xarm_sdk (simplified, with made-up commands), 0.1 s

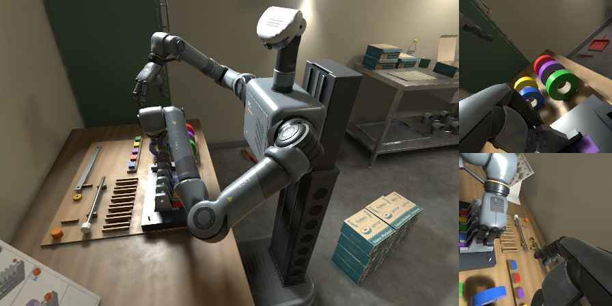R 463 -303 262, 0 0 -100, 75 66 0, 96, tips 17 -13 122, 29 106 123, 6 107 125, -13 41 67. L 439 -119 127, 3 -4 -100, 3 100 -4, 4, tips 16 -35 124, 24 -55 126, 6 -56 124, -13 -42 57. Base. Camera 394 718 673, -20 -80 -56, -97 23 2
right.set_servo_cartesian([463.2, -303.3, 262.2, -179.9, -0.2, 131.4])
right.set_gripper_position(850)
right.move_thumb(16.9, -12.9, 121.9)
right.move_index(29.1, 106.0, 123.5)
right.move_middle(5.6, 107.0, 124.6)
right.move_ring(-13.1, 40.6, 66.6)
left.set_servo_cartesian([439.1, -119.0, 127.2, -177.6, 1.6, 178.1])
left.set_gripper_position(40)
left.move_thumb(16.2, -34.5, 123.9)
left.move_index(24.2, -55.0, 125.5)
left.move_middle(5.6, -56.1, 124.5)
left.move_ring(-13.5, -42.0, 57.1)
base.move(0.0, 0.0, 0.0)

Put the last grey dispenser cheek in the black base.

right.set_servo_cartesian([463.1, -303.3, 262.2, -179.9, -0.3, 131.4])
right.move_thumb(16.8, -12.7, 121.9)
right.move_index(29.1, 105.9, 123.5)
right.move_ring(-12.9, 40.1, 67.1)
left.set_servo_cartesian([437.9, -118.6, 121.7, -177.6, 1.6, 178.2])
left.set_gripper_position(0)
left.move_thumb(19.8, -55.8, 116.6)
left.move_index(23.2, -42.0, 120.4)
left.move_middle(5.6, -47.0, 120.1)
left.move_ring(-13.3, -41.3, 57.6)
